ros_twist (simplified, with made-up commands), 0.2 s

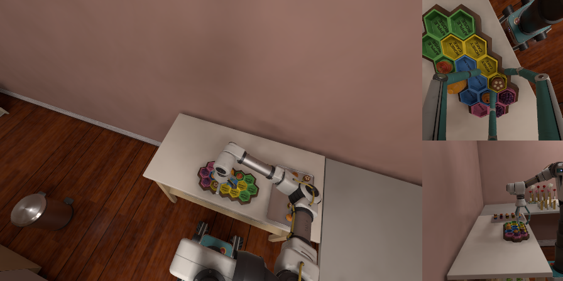R 379 83 80, 0 0 -100, -50 87 0, 62, tips 0 -37 200, 32 18 200, -32 19 199. Base. Camera 62 22 1087, 48 18 -86, 35 -94 0

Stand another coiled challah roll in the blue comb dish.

twist: {linear: {x: -0.015, y: -0.240, z: -0.001}, angular: {x: 0.00, y: 0.00, z: 0.00}}
gripper: {position: 0.062}
thumb: {thumb_x: 0.000, thumb_y: 0.000, thumb_z: 0.000}
index: {index_x: 0.000, index_y: 0.000, index_z: 0.000}
middle: {middle_x: 0.000, middle_y: 0.000, middle_z: 0.000}
cmd_vel: {linear: {x: 0.000, y: 0.000}, angular: {z: 0.00}}
